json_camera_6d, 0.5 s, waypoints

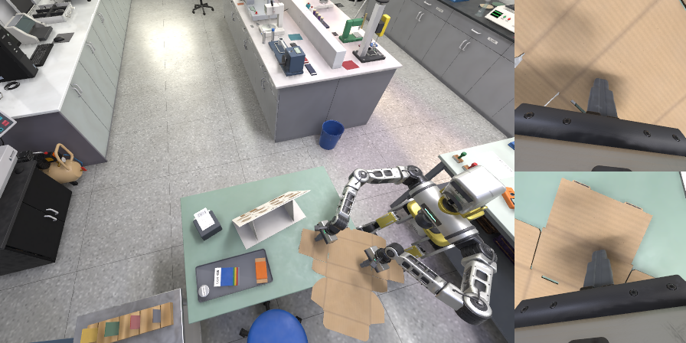R 335 376 1216, -32 61 72, -32 -79 53, 0. L 552 487 1139, -33 61 72, -31 -79 53, 0. Base. Camera 1241, -1 -55 -83
{"right": {"position": [0.335, 0.376, 1.216], "rotation": [-0.892, 0.056, -0.449, -0.316, -0.787, 0.530], "gripper": 0.000}, "left": {"position": [0.552, 0.487, 1.139], "rotation": [-0.892, 0.052, -0.449, -0.311, -0.790, 0.528], "gripper": 0.000}, "base": [0.000, 0.000, 0.000]}

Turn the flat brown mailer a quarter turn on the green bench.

{"right": {"position": [0.359, 0.350, 1.241], "rotation": [-0.894, 0.063, -0.444, -0.317, -0.788, 0.527], "gripper": 0.000}, "left": {"position": [0.538, 0.504, 1.136], "rotation": [-0.897, 0.057, -0.439, -0.313, -0.784, 0.536], "gripper": 0.000}, "base": [0.000, 0.000, 0.000]}
